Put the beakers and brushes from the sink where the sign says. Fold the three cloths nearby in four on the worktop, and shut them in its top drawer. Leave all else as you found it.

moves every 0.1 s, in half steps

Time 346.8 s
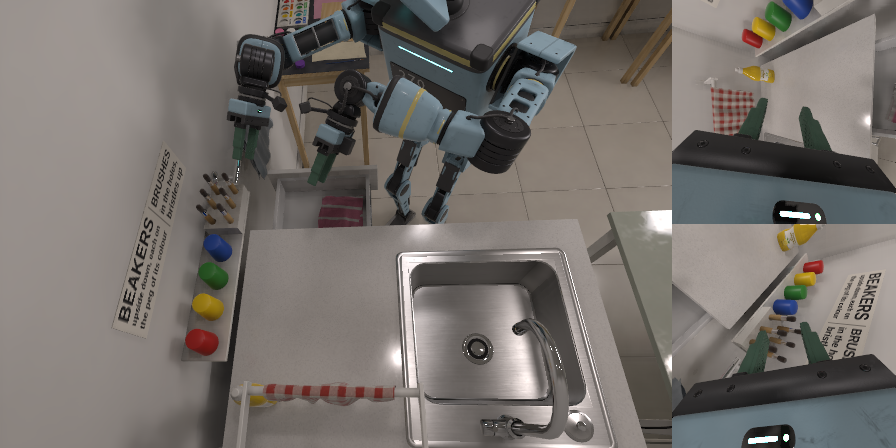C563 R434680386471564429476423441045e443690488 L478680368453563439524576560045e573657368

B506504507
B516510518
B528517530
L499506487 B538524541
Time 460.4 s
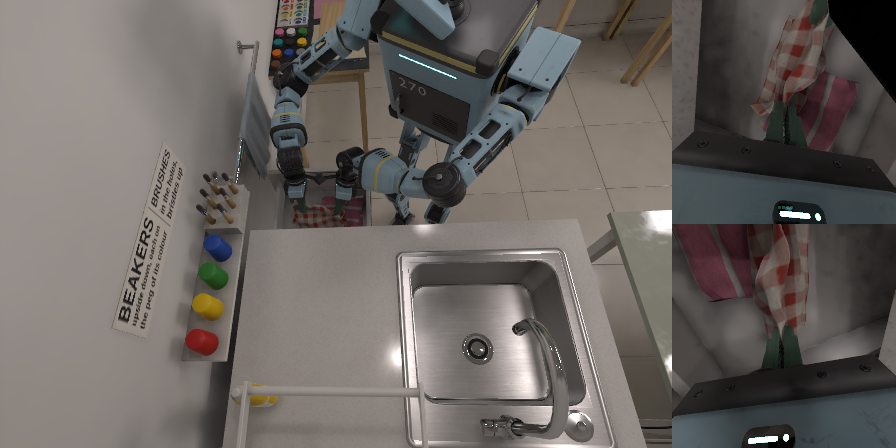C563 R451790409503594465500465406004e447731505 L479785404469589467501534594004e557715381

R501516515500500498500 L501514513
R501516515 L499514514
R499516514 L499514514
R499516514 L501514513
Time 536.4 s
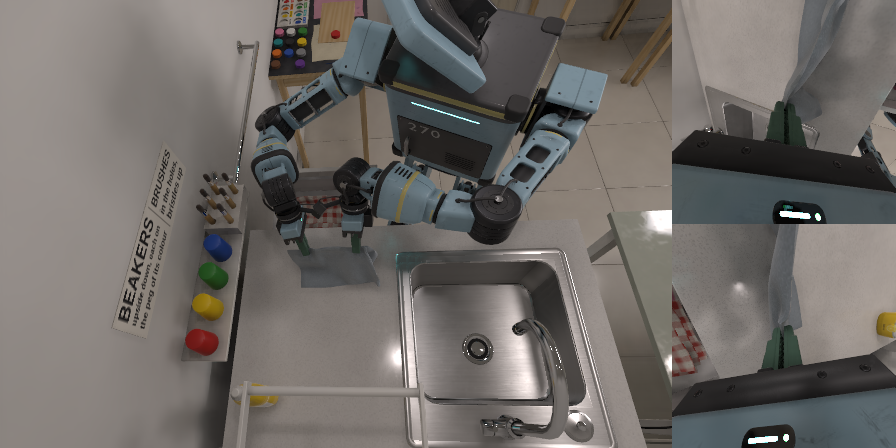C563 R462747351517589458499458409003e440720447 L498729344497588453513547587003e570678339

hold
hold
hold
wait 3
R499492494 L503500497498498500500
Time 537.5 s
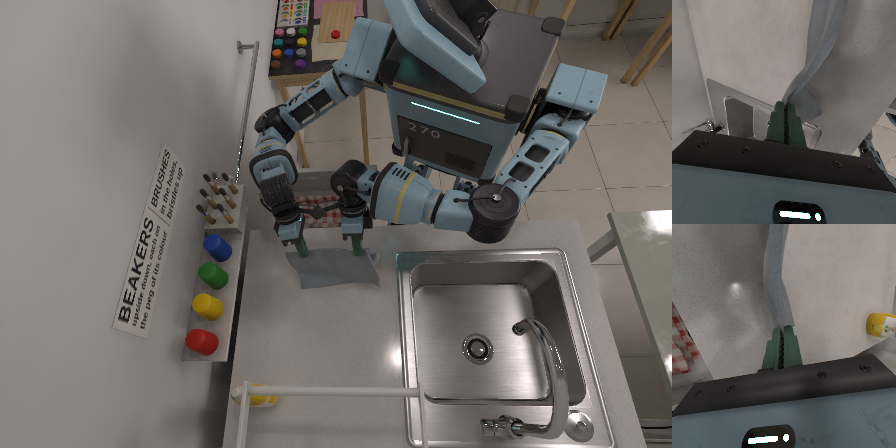C563 R462742347517588456500455411003e440718443 L499728342503587451509548587003e569678339

R498466473496502501500 L508496481497486493500e492484509
R498466473494502501500 L506496481495486493500e492482510
R498466473494500501500 L507498479497488495500e492486509
R496466471494500501500 L506498473497490495500e497492505
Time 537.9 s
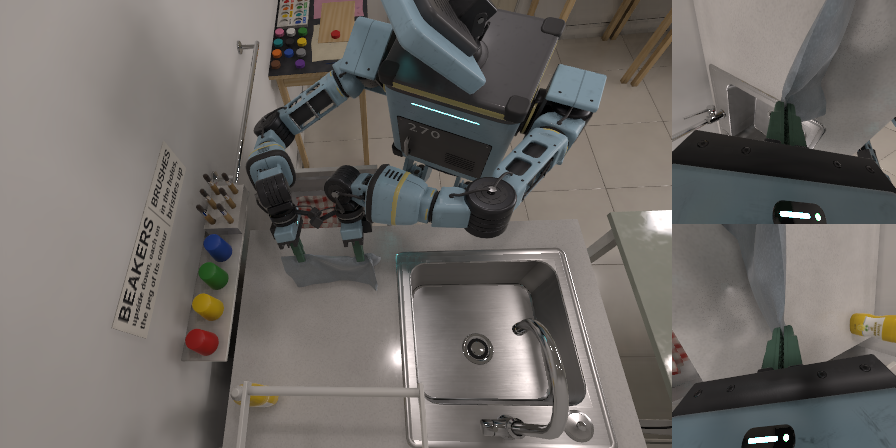C563 R461735341517587453499452412003e440716437 L500728337512586450502550587003e567675341

R498472469494500501500 L505500466497494493500
R501484465 L504504462497496493500
R500490459 L503502458497496495500
R501492457498500500500 L503502458497496495500
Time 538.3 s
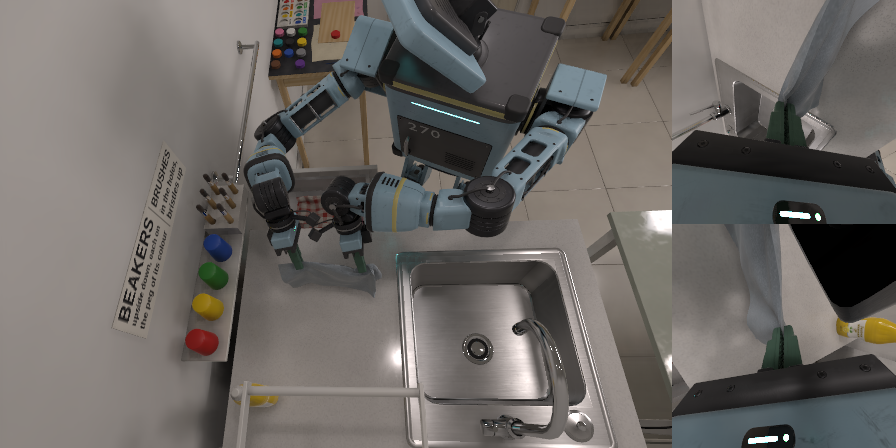C563 R461730333517585451499450413003e443714431 L501728329517584449500551586003e567675342

R501496457496500501500 L505502458497498495500
R501496457496502501500 L505500458497498495500
R501496457 L505500458497496493500
R501496457498500500500 L503502466
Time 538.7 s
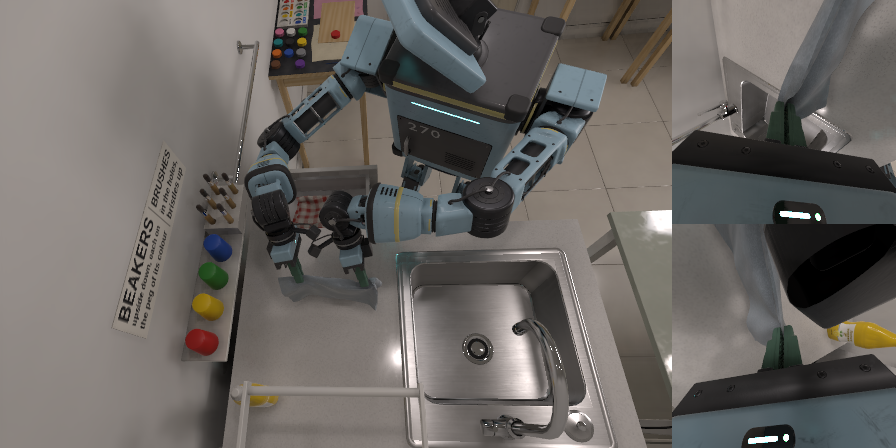C563 R462730324517584449499448414003e446712423 L502728320522583448501553585003e567676342

R500498459496500501500 L503502478498498498500
R501496467 L502500488
R501496478
R501498488
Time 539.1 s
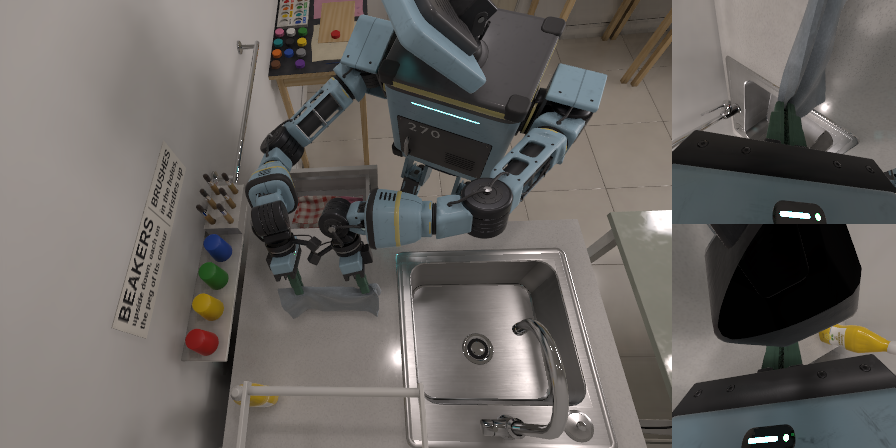C563 R462729317516584448499447415003e449711417 L503728317523582448500553585003e567676342

hold
hold
hold
hold
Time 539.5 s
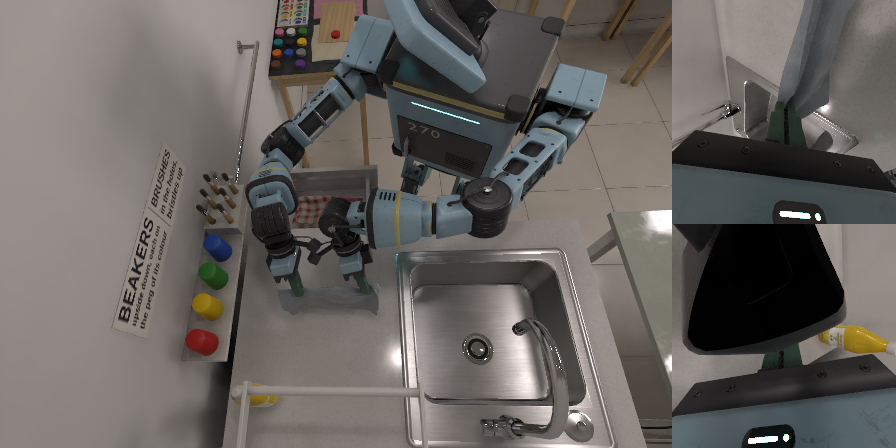C563 R462729316516584448499447415003e449711417 L503728317523582448500553585003e567676342

hold
hold
R500500500 L500500500500500498500
hold
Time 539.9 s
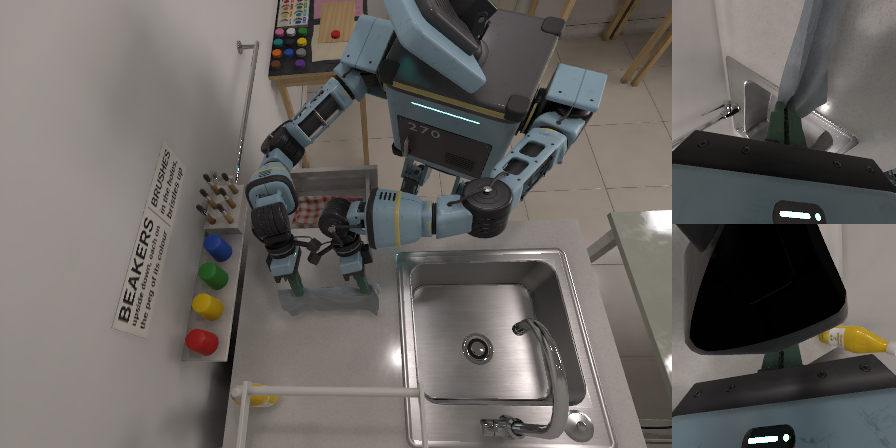C563 R462729316516584448499447415003e449711417 L503728317523582448501553585003e566676342

hold
hold
hold
hold
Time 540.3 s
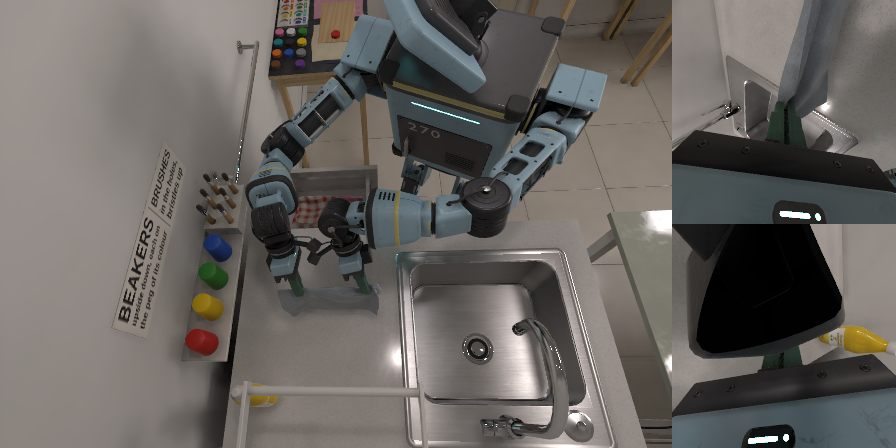C563 R462729316516584448499447415003e449711417 L503728317524582448501553585003e566676342

hold
hold
hold
hold
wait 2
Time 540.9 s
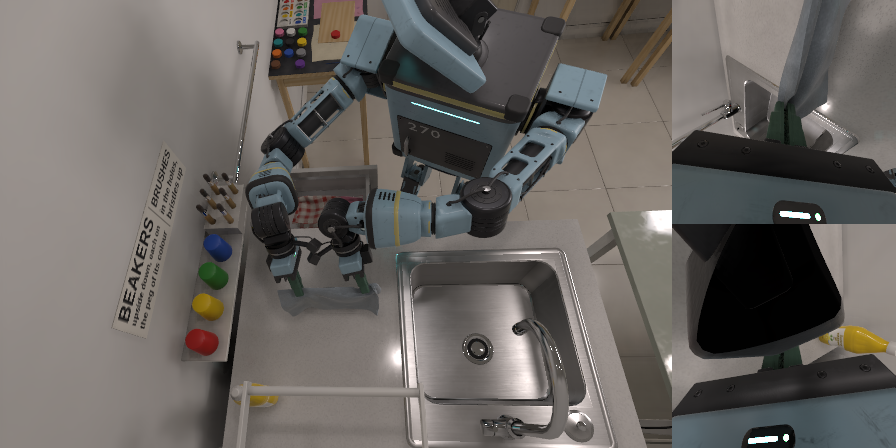C563 R462729316516584448499447415003e449711417 L503728317524582448501553585003e566676342

R496504518 L496502518500502500500
R492510539502500498500 L490506539500506500500
R486518565504500499500 L484510564500510500500
R483522580504500499500 L481516580500512500500e484498517
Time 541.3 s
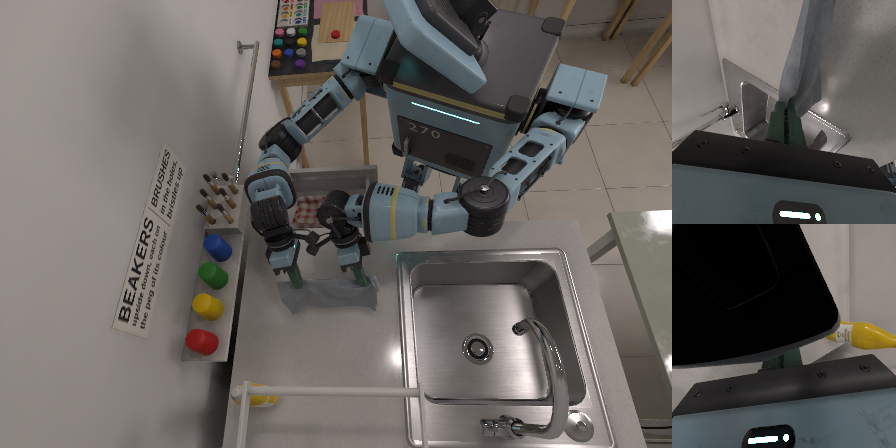C563 R461731324516584449499448414003e446713424 L501730325521582447504553585003e565677343

R485530581506500499500e471514571 L483524580504510501500
R489538573508500500500 L489532573506508501500
R493542562510500502500 L492538566507504504500
R496548556510502502500 L494544558509500506500
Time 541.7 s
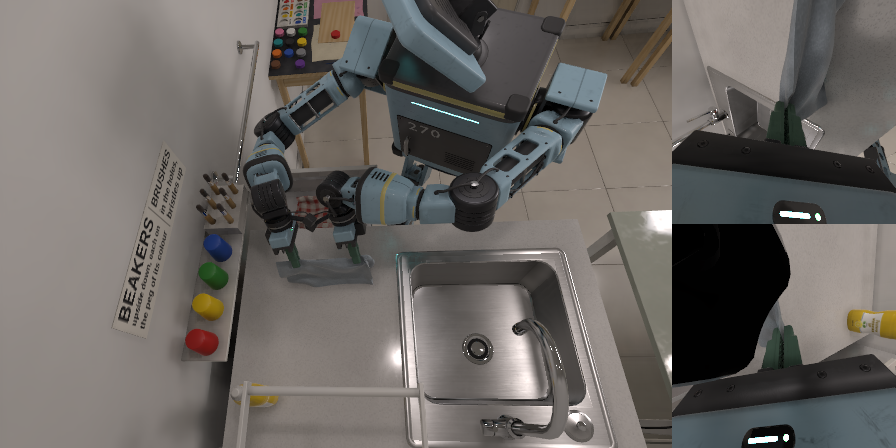C563 R458739340515587453499453412003e441716438 L498736341517584449509550586003e561679347

R497540544508502502500 L494536546509500506500
R497528532 L497526534
R499516516504500501500 L498514518503500503500
hold
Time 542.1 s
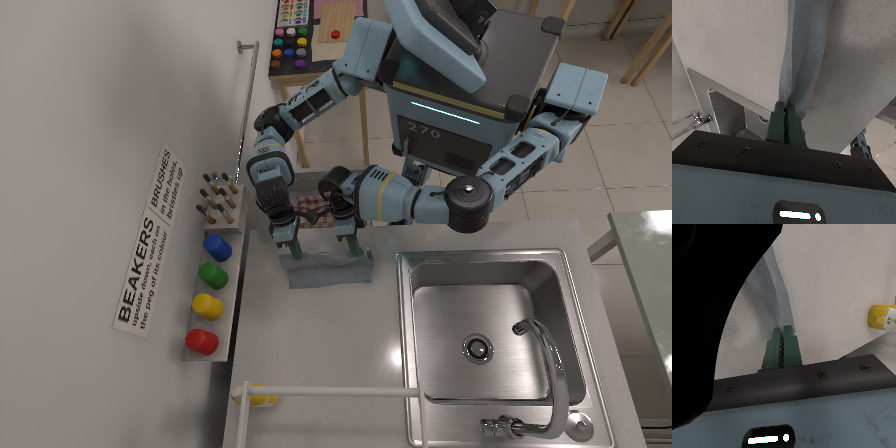C563 R457745347514589456499456410003e439718444 L497742348515587452507547588003e560683348

R500500500
hold
hold
hold
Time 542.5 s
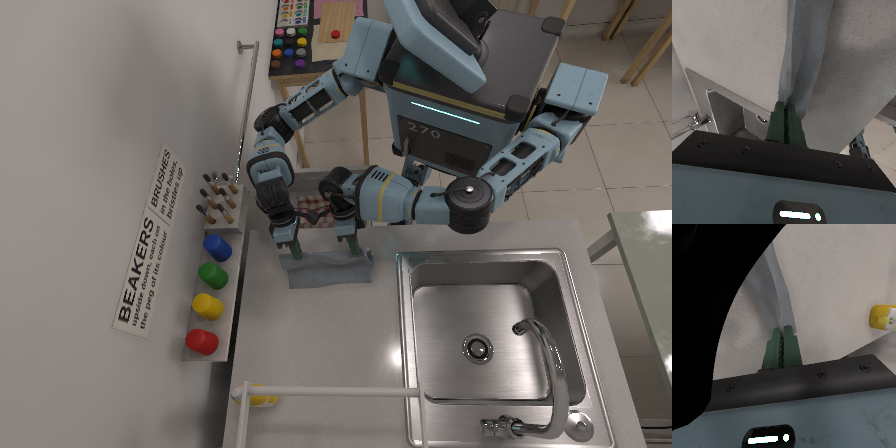C563 R457745347514589457499456410003e439718444 L497742348514587453507547588003e561683348

R501502504 L501502506500500502500
R501506513500502502500 L503504513501500504500
R502510521 L504506521503500507500
R503512525502500502500 L503508525503500507500
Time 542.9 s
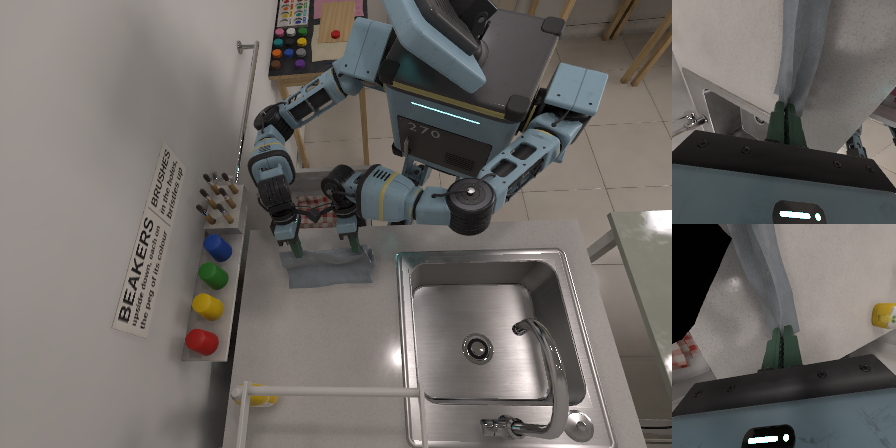C563 R457746350513589456499456410003e439718447 L497743351511588454505546589003e561684347

R504514528502500502500 L502510527503498507500
R504514528502502502500 L504510528502498509500
R505514526502502502500 L504512528502500509500
R505516524502500502500 L505512526503500507500
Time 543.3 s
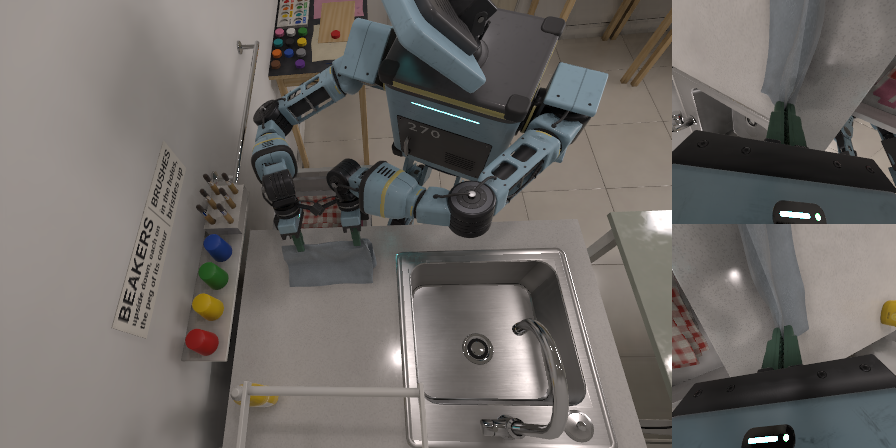C563 R458749355510590457499457410003e438719452 L498745357506589455502545589003e562685346

R504518521502498502500 L504514521503500507500
R502520519 L502516519503500507500
R503520517 L503518517503500505500e500504498
R505518517502498500500 L503520517503502505500
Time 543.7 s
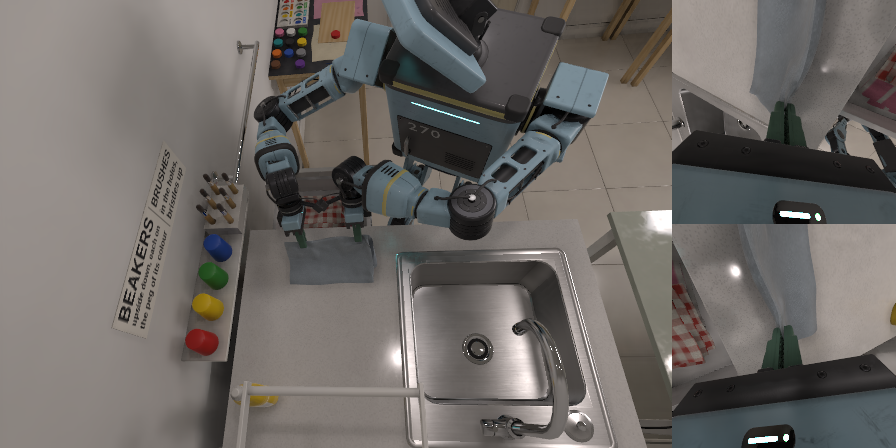C563 R459753359510590458500458409003e438720457 L498748361503590457500543590003e562687346

R504518519 L502518519501502506500
R502518519 L502518519501500504500
R502520519 L502518519503500505500
R505520517502498500500 L503518517503500505500
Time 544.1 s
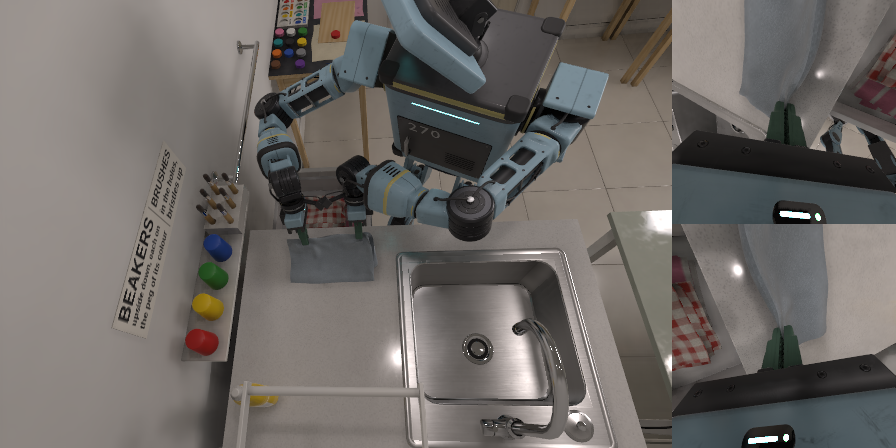C563 R459757363510591459501459409003e438720461 L499752365499591458499542591003e562689346

R503520517 L503518515501500506500
R503520517 L503520517501502506500
R501518515 L503520517501502504500
R502518511 L503518515501502504500
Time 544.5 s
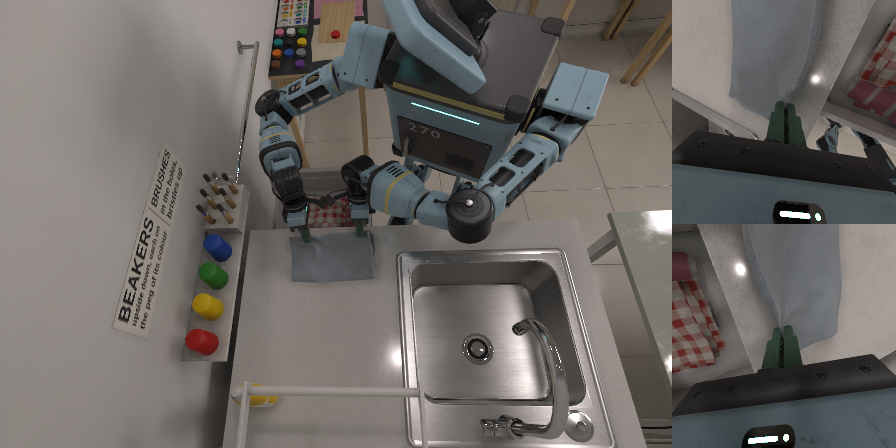C563 R460761367510591460502459409003e438720464 L500757369495591459498541591003e563692346

R502516509 L501518513501502506500
R501510506 L502518509501502506500
L503514507501502506500
R500502500 L501510506
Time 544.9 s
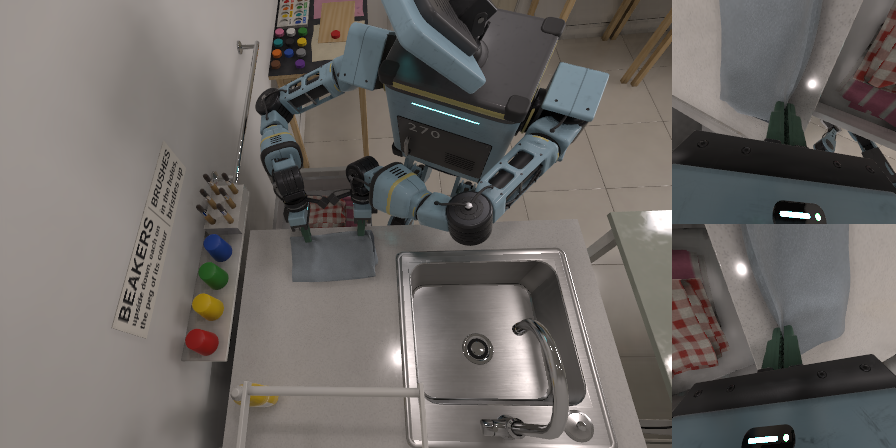C563 R460764369510591460502459409003e438721466 L500761371490591459498541591003e563694345

hold
hold
hold
R502500500500500500514 L500500500500500500514
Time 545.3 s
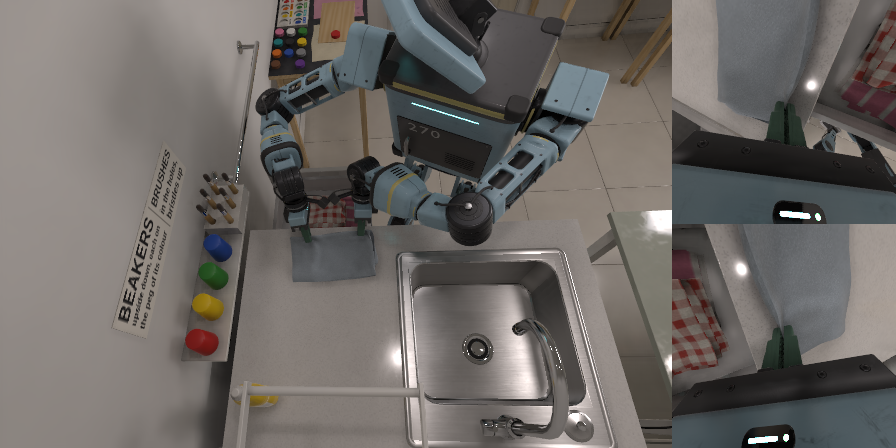C563 R460764368510591460502459409003e438721466 L500761371489591459498541591003e563695345

R502498500502500500512 L500498500502500500512
R500498502 L500496500
R500496502504500501508 L500496500504500501508
R500496502504500501500 L500494502506500501500
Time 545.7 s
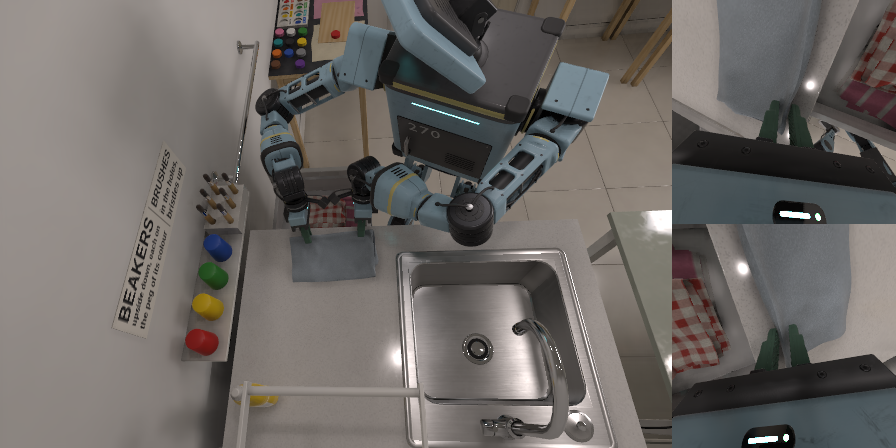C563 R460763369509592461502461408019e438721465 L500761371489591461498539592016e564695345

R500494502506500501515 L502492502506500501519
R500488502510500502500 L504488501510500502500
R500480502514500501511 L506480501514500501510
R500476502518500502500 L508476502516500501500
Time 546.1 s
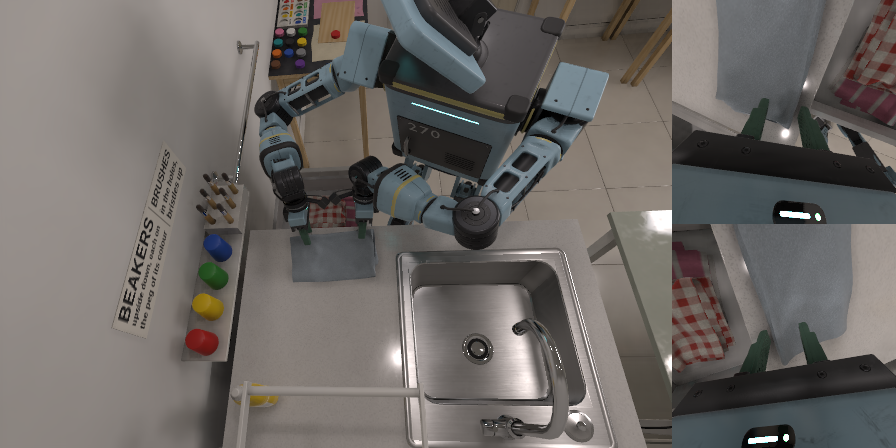C563 R460761369509594466503466406041e438720462 L500758372488593466497534594042e567694342

R502474502518500502500 L508474500518500502500
R500478502516500503500 L506478499516502501500
R500484500512500502500 L504484501512502502500
R500492500 L502492502506500501500
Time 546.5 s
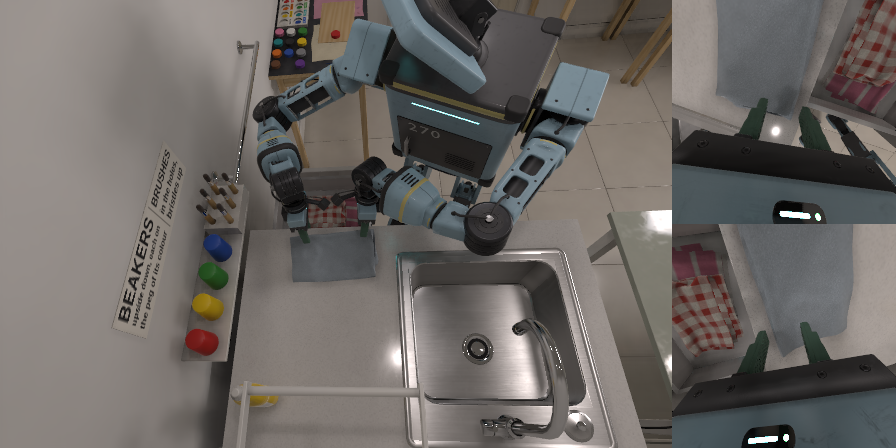C563 R460756369507597479503478402045e437718455 L502753372486597478498521598045e571694338

Le500492500
L500500500
hold
R500500500
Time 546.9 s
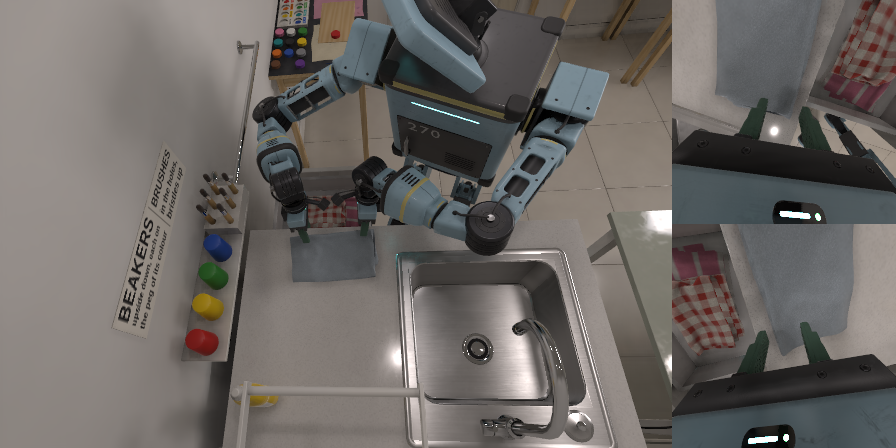C563 R460756370507598479503479402045e437718454 L502753372486597479497521598045e571693338

hold
R500500498 L500500498
R501500494 L501500494 B499499499
R503500486 L504500489500498500500 B497498497
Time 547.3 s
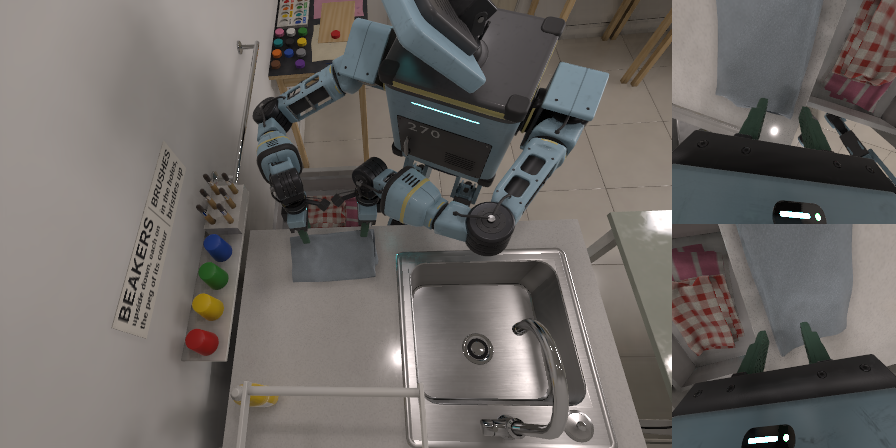C563 R460756369507598479503479402045e438718454 L502753372486597479497521598045e572693337

R504500482500498500500 L505500485 B495496496
R507500477 L506500481500498500500 B493495494
R508500471500498500500 L507500477500498500500 B492494493
R509498467500498500500 L510500471500496500500 B491493492
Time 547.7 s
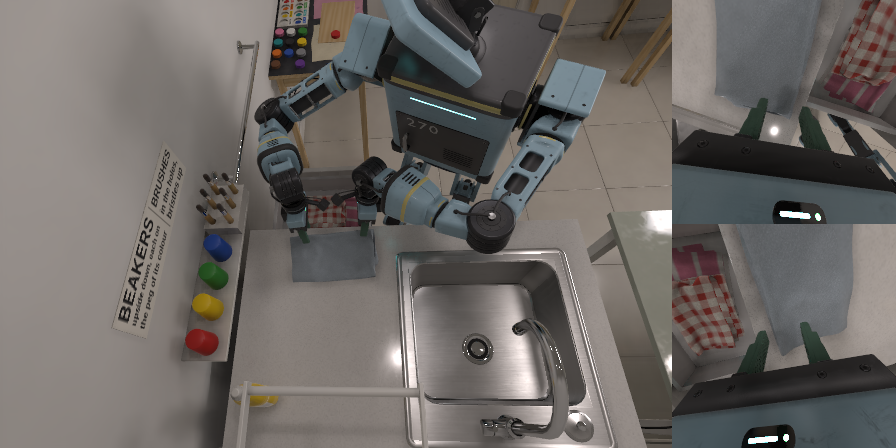C563 R460756369507598479503479402045e439719454 L502753372486597479498521598045e572693339

R512498462500496500500 L511500466 B490492492
R513500460500496500500 L512500464500496500500 B489492491
R511500457500496500500 L514500462 B488492490
R514500454500496500500 L515500460500496500500 B488491489
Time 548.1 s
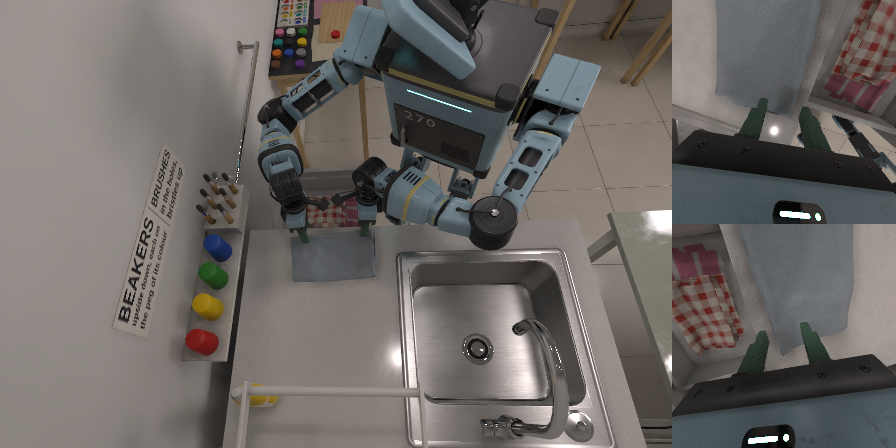C563 R460756370507598480503480402045e441720454 L502753372486597479498521598045e574693341

R514498452500496500500 L515500458500496500500 B488490489
R512500452500496500500 L513500458500496500500 B487490488
R512500452498496500500 L513500458500496500500 B487490488
R514500454498496502500 L515500460500496500500 B487491489
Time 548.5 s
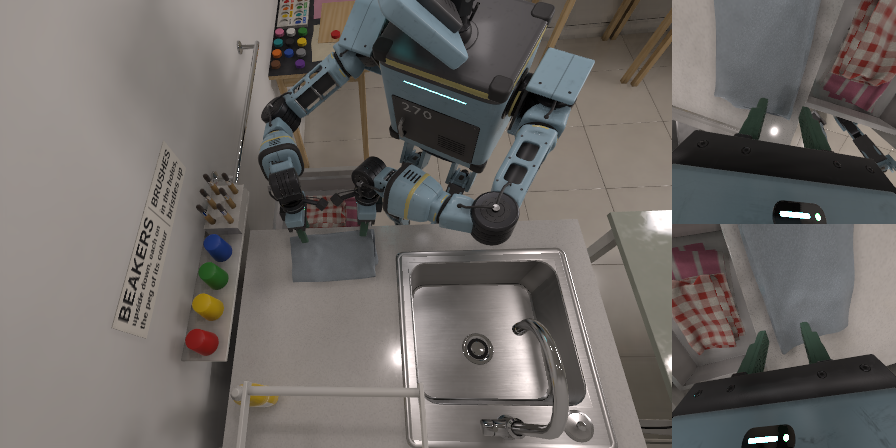C563 R459756370508598479502479402045e444720455 L502753372486597480498520598045e575693344

R514498454500496502500 L515500460498496500500 B488491490
R513500456500496500500 L512502462498496500500 B489492490
R511500459 L511500466500496500500e519492488 B490492491
R507500465500498500500 L511500470 B490493492
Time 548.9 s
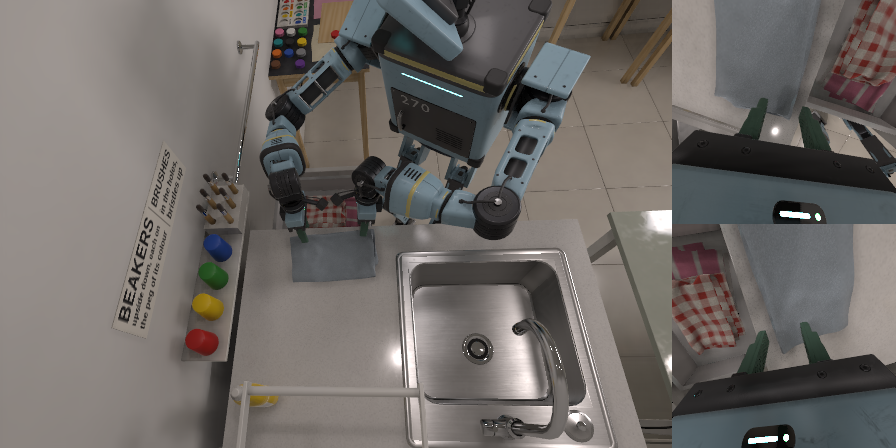C563 R459756370507598480502479402045e447719456 L502753372486597479498521598045e576692347

R509498469 L508500473500498500500 B491494493
R507498475500498502500 L507500477500496500500 B493495494
R507500479 L506500483 B495496495
R503502484500498500500 L502502488 B497497497
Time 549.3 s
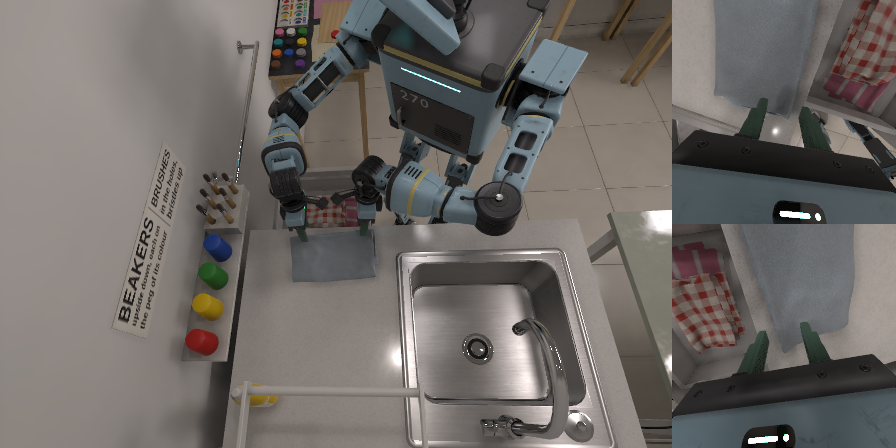C563 R460756370507598480502480402045e450718457 L501753373486597479498521598045e577692349

L502502492 B498498498
hold
hold
hold
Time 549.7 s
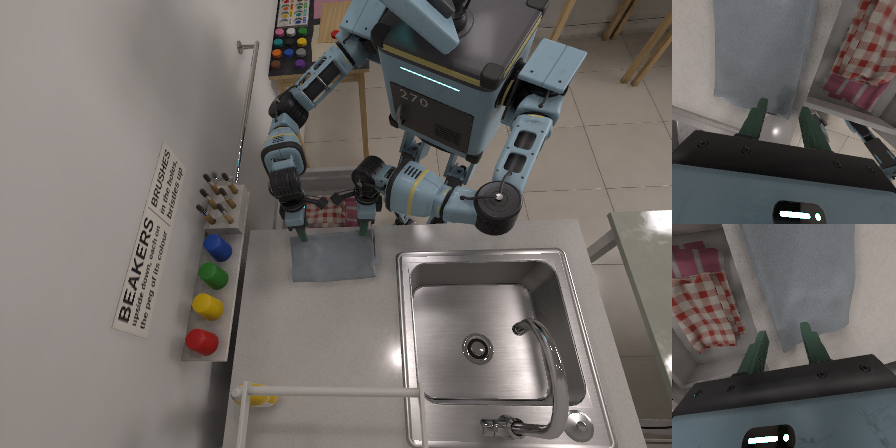C563 R459755371507598480502479402045e450718457 L501753373486597479498521598045e577692349

hold
R500500500
hold
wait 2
R500504500504500501503 L502504500504500499500
